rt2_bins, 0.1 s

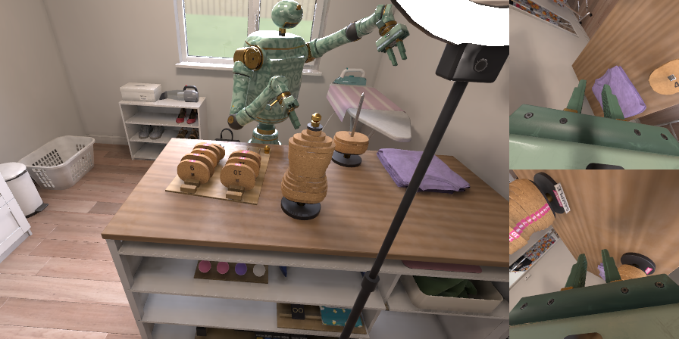R 456 -259 992, 71 -6 -70, -57 53 -63, 27. L 696 19 1286, 66 -27 -70, -71 7 -70, 29. Base. Camera 1149 -1145 1443, -62 57 -53, 66 75 5

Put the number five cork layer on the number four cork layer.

0 122 110 127 136 137 125 185 128 128 128 128 128 128 188 128 128 128
